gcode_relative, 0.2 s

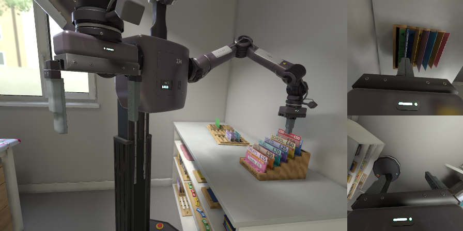R 318 -383 1134, 0 0 -100, 0 -100 0, 110. L 502 473 988, -1 1 -100, -66 -75 0, 0. Base. Camera 582 -519 1198, -63 76 -19, 76 64 4

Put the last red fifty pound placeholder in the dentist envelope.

T2 G91 G1 X-0.1 Y-0.7 Z-5.0
